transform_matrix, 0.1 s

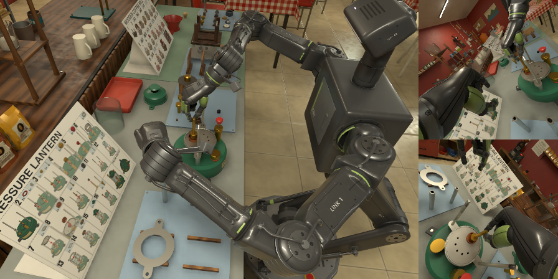R 495 -1 194, 5 2 -100, 90 42 6, 0, tips 12 40 123, 16 56 126, 7 45 69, -10 41 62, -21 41 56. L 564 190 244, 14 -36 -92, -36 85 -38, 24, tips 15 -20 124, 15 -74 125, 7 -44 74, -10 -40 66, -21 -39 60. Base. Camera 408 705 808, 3 -71 -71, -99 -9 5
right matrix: -0.425 0.904 0.052 0.495 0.905 0.425 0.021 -0.001 -0.003 0.056 -0.998 0.194; gripper: 0.000; thumb: 0.012 0.040 0.123; index: 0.016 0.056 0.126; middle: 0.007 0.045 0.069; ring: -0.010 0.041 0.062; little: -0.021 0.041 0.056
left matrix: -0.921 -0.362 0.142 0.564 -0.389 0.849 -0.357 0.190 0.009 -0.384 -0.923 0.244; gripper: 0.024; thumb: 0.015 -0.020 0.124; index: 0.015 -0.074 0.125; middle: 0.007 -0.044 0.074; ring: -0.010 -0.040 0.066; little: -0.021 -0.039 0.060
base: 0.000 0.000 0.000

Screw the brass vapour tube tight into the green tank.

right matrix: -0.428 0.902 0.051 0.492 0.904 0.428 0.023 0.001 -0.002 0.056 -0.998 0.195; gripper: 0.004; thumb: 0.016 0.032 0.124; index: 0.015 0.062 0.126; ring: -0.010 0.041 0.061
left matrix: -0.921 -0.362 0.142 0.563 -0.389 0.849 -0.357 0.191 0.009 -0.385 -0.923 0.244; gripper: 0.023; little: -0.021 -0.039 0.059
